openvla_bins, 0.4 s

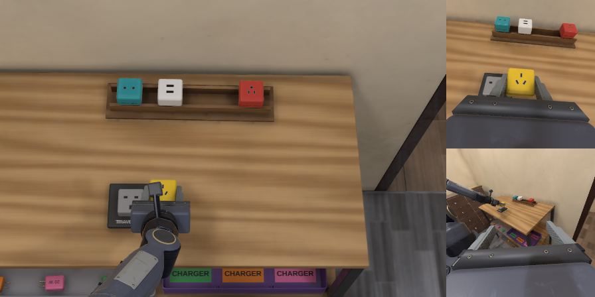R 514 276 1220, -72 -50 48, 69 -58 43, 110. L -121 89 1503, -3 -43 90, 100 2 4, 53. Base. Camera 2265, 4 -41 -91

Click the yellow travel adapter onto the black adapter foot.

128 128 128 128 128 128 255 83 126 131 128 128 128 101 128 128 128
